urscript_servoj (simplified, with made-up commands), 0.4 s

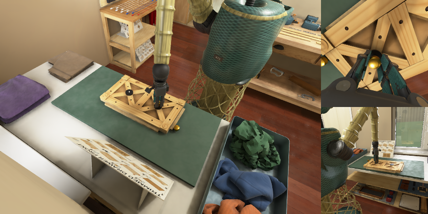R joints 139 2 17 121 -33 -23 74, 612 -96 90, 0 1 -100, -53 -84 -1, 29. Torso joints 615. Base. Camera 1118 338 825, -50 -41 -76, -69 72 7
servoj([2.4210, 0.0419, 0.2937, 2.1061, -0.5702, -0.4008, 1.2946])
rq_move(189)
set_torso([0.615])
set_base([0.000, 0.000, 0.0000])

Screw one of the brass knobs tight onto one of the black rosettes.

servoj([2.4513, -0.0874, 0.2069, 2.1070, -0.1697, -0.3493, 1.8299])
rq_move(255)
